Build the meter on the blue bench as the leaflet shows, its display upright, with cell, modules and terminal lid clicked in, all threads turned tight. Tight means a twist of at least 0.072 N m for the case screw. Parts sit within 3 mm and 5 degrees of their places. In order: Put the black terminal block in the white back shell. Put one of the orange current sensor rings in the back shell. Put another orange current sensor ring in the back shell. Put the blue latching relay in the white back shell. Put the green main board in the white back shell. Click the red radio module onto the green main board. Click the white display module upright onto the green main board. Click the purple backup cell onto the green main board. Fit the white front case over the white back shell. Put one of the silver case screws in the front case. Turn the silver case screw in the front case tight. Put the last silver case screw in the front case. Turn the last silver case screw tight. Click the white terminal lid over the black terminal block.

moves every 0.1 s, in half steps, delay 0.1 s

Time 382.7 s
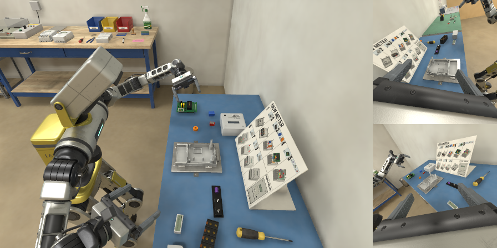C539 R471641341556530577578512439110e400684301 L501649491529535411410542487110e420661543

hold
R500494500 L500494500
R500482500e500482500 L500482500e500482500
R500464500e500464500 L500464500e500464500
R500452500e502454499 L500452500e500454500
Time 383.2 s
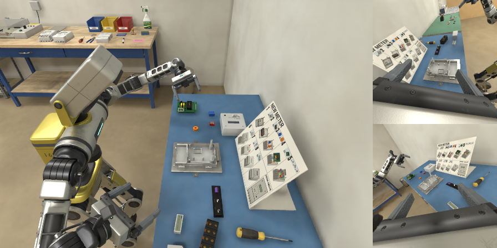C539 R471638341556530577578512439110e400683301 L501646491529535411410542487110e420660543

R500450500e502452496 L500450500e502456499
R500454500e501456497 L500454500e502458499
R500458500e500458500 L500456500e500458500
R500462500e499460503 L500460500e498458501
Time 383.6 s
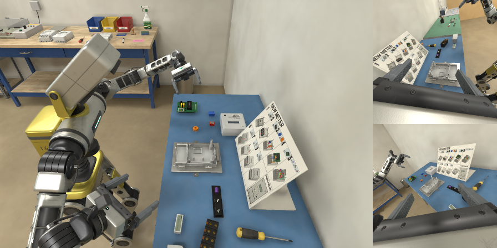C539 R471628341556530577578512439110e400673300 L501636491529536411410542487110e421650543

R500472500e495468508 L500472500e496462500
hold
hold
L500500500
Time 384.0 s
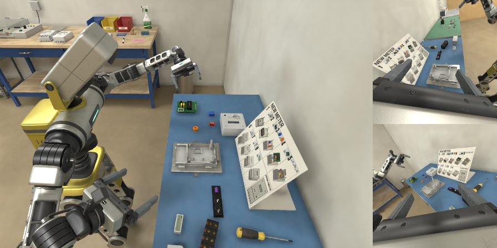C539 R471623341556530577578512439110e400666301 L501631491529535411410542487110e420643543

hold
hold
R516520500496496500460
R536546497489492502500
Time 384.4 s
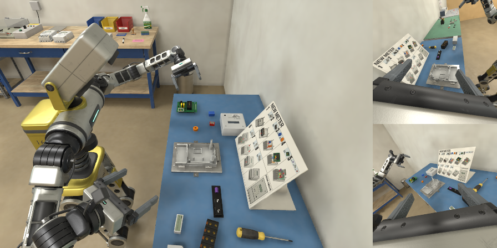C539 R471624341555530578579512439110e400666301 L501631491529535411410542487110e420643543

R550564493486490504500
R554574493484488505500
R557578494481488504500 L500500500
R560580494481488504500
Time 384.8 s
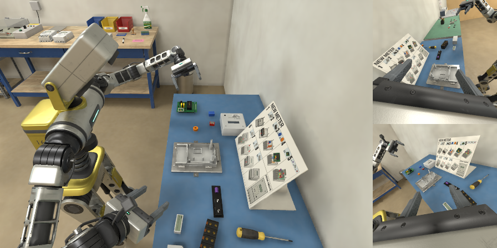C539 R482638340548540578583508445070e401664300 L501631491529535411410542487110e420643543

R560580492481486504500
R560580492483486503500
R560580492483488503500
R560580492481488504500
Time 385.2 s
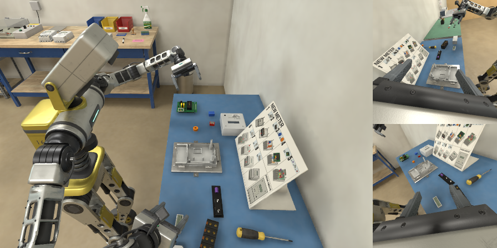C539 R494655338538551577589504454070e407658297 L501631491529536411410542487110e420643543

R560578492481488504500
R560578492483488503500
R561580493483488503500
R560578494481488504500
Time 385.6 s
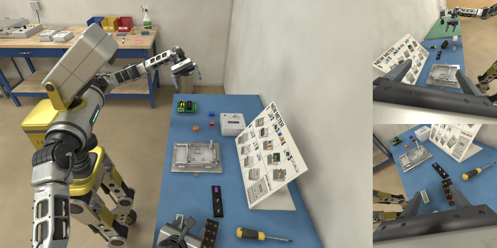C539 R507672336529562573593501462070e419655298 L501631491529536411410542487110e420643543

R552568494483490503500
R545556494486492504500
R533540497490494503500
R521524499494496501500
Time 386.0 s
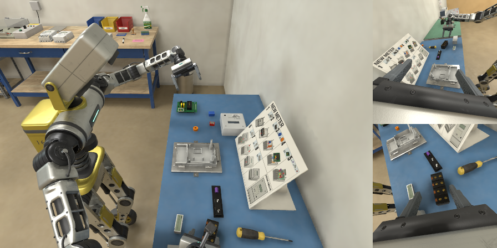C539 R518686335521570568595501469070e434658306 L501631491529536411410542487110e420643543

R509512499
R503504498
hold
hold
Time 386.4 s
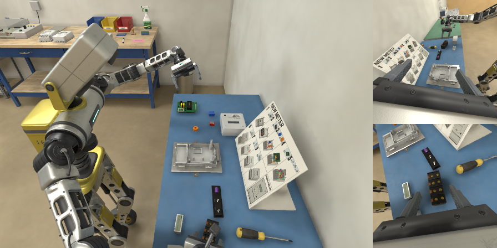C539 R519689335520572567596500470070e437658309 L501631491529535411410542487110e420643543

R501500502
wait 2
R503518512
R508538525500498500500
R511552533
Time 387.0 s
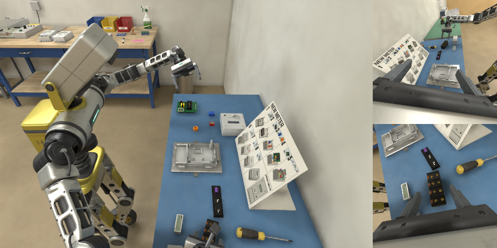C539 R520691337520572567596500470070e438659309 L501631491529535411410542487110e420643543

R510552529
R506546522
R503534512
R501520506497500499500
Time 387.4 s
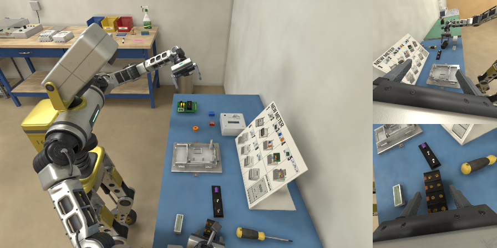C539 R522701342520572567596500471070e439663313 L501631491529535411410542487110e420643543

R501508502
R501502502500500500500
hold
R500500500
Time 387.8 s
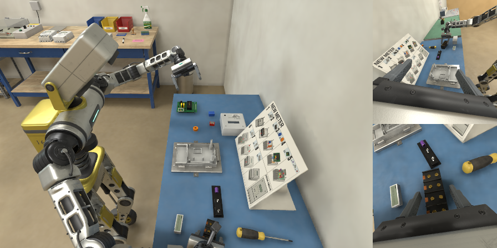C539 R522703343520572566596500471070e439664314 L501631491529535411410542487110e420643543

hold
R500500500500500500460
R500500500500500500460
R500500500500500500460
R500500500500500500490
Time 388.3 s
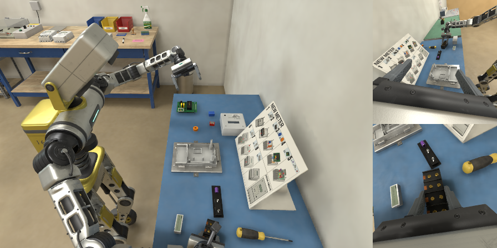C539 R522703343520572566596500471045e439664314 L501631491529535411410542487110e420643543

R500500500500500500490
R500500500500500500490
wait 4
R498470501500494500500
R496440500500484500500
R489414504500470500500
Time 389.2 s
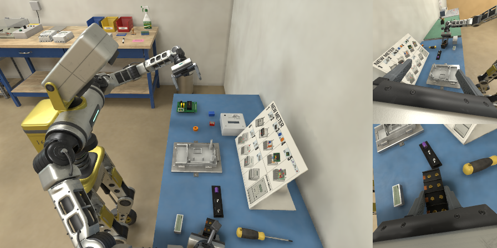C539 R522699343518572567597500474045e440664314 L501631491529536411410542487110e420643543

R475412508500458500500
R455428515500450500500
R435452523500444500500
R420472527500442500500e496488489
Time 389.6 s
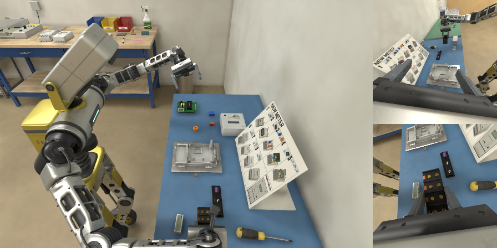C539 R515684345496573569600500506045e446656314 L501631491529535411410542487110e420643543

R415484530500444500500e488484479
R413490529501444502500e484480477
R413492529501444502500e488478479
R413492526501442502500e490478483
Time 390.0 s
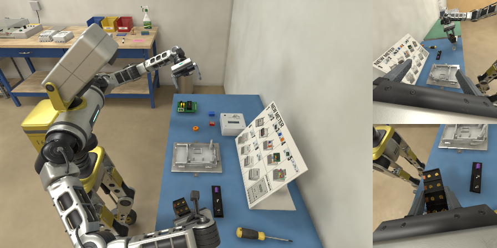C539 R497680351469573561589500546045e444653310 L501631491529535411410542487110e420643543

R415494525501442502500e495478487
R418494523501444502500e496476489
R421494524501444502500e499476491
R425494522501444502500e504476495
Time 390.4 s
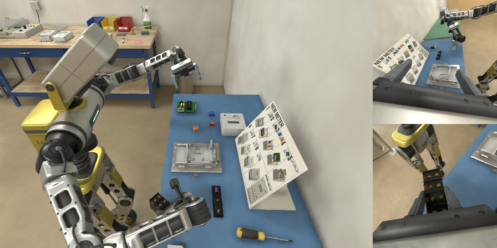C539 R479679357446573543563501578045e442648307 L501631491529535411410542487110e420643543

R426494521501444502500e506480499
R426492521501444502500e510476501
R428494520500444500500e514472503
R431494518500444500500e519472508
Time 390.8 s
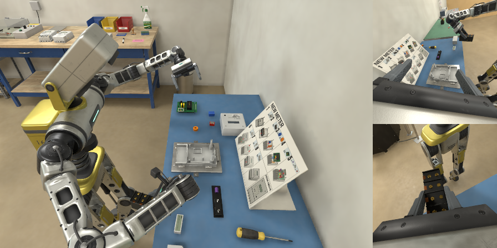C539 R463678361433572517525501597045e443643307 L501631491529535411410542487110e420643543

R432494520501444502500e521476511
R434494519501444502500e528476520
R437494519501444502500e531482524
R440494517500446500500e535480531
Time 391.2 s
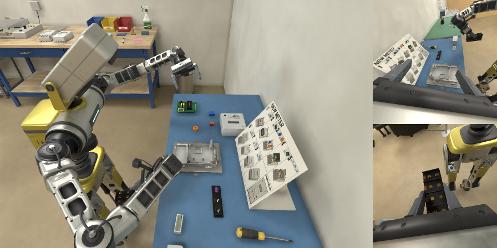C539 R449677365432572488484501599045e448637309 L501631491529535411410542487110e420643543

R447494516500450500500e537470534
R459494513501460502500e532468530
R471496510501472502500e524474525
R484498505500486500500e514478515
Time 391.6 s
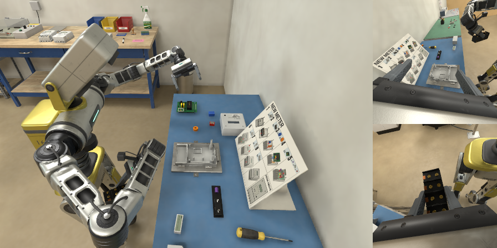C539 R439676368439572466452500588045e455632315 L501631491529535411410542487110e420643543

R492498502500494500500e507484508
Re503492505
hold
hold
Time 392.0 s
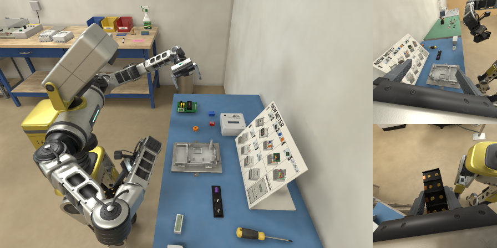C539 R437675368441572463447500585045e457628318 L501631491529535411410542487110e420643543

hold
B501500501
B508500506
B522500517
B538501529
L507504503 B550502538
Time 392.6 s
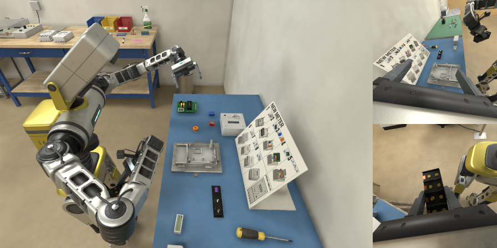C539 R441675369442572462446501584045e463628319 L502631493531535412411542485110e421643544

B556502542
R501498502 B556502542
B551502539
B541501532
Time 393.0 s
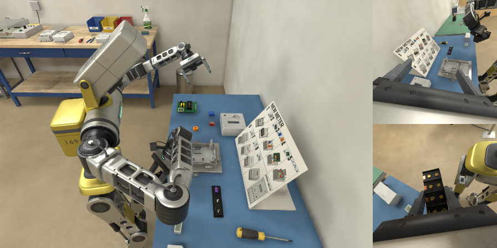C539 R470676380447572456436500577045e497628332 L516631510541536416413542475110e429643550

B527501521
B511500509
B501500507
L496498498 B498500515
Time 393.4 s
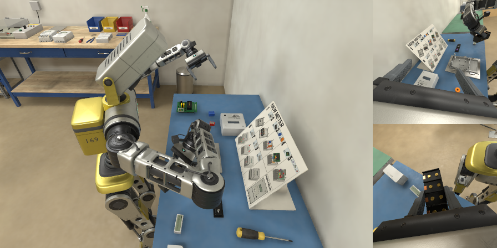C539 R486675387450572452431500573045e515628342 L523632521547535419415542469110e432643554

B499500527
R502500503 B500500538
L498500501 B501500548
B501500557
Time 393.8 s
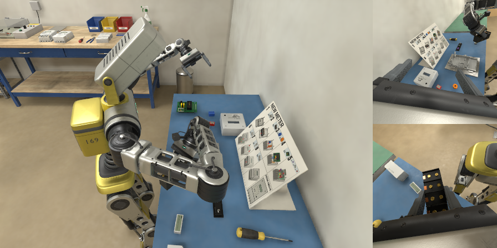C539 R487675391453572449426500567045e521628348 L515631527553535423417542463110e423643554

B500500565
L499500503 B500500571
L498500501 B500500576
B500500579
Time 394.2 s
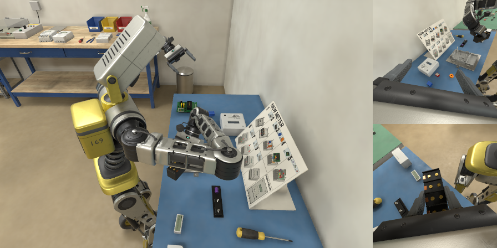C539 R493676404464572441415500552045e533628368 L494631543566535434426542448110e398643552

B500500580
B500500580
B500500577
B500500573
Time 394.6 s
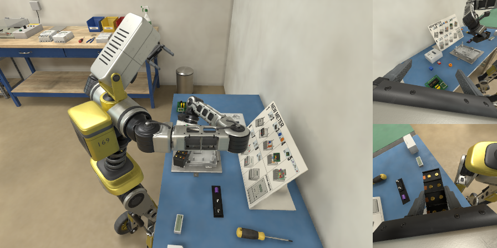C539 R496676422479572434405500531045e544628396 L464631557580535452440542432110e369643543

B500500568
B500500562
B500500553
B500500544
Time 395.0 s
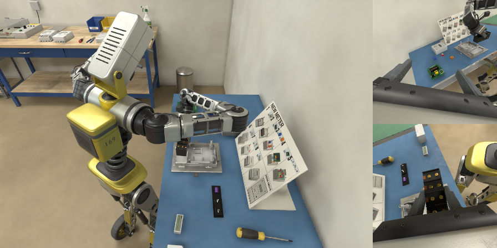C539 R495676437493572431401500511045e547628422 L436631562588535469455542421110e346643530

B500500533
L502500499 B500500522
B500500511
L504500500
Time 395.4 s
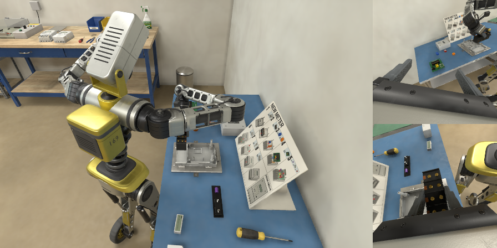C539 R493675445500572431400500500045e547628435 L422631563591535478464542417110e335643521

hold
hold
hold
R499520498e498500504
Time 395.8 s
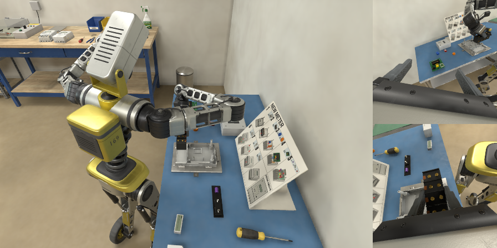C539 R493676445501572431400500500045e547628436 L422631563591535479464542417110e335643521

R499542498e499498505
R499556498e496496512
R497556499500502500500e496500512
R497544499e499510505
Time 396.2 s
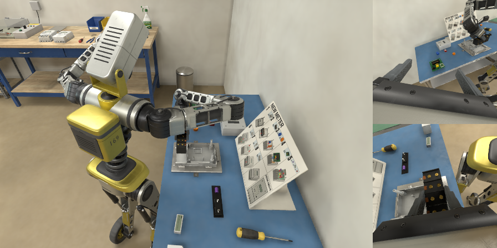C539 R493683444501572430400500500045e546628437 L422631563591535479464542417110e335643521

R499528498e498512504
R499514498
R500506500
hold
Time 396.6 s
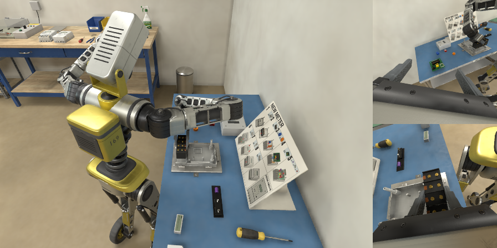C539 R493690444500572430400500501045e546630438 L422631563591536479464542417110e335643521

R500500500
hold
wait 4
R497510502504500500500
R494522501507498500500
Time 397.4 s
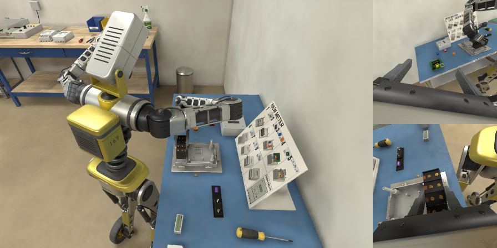C539 R493691444500572431400500501045e546630438 L422631563591535479464542417110e335643521

R496522500
R500516500
R502510496
R503506493
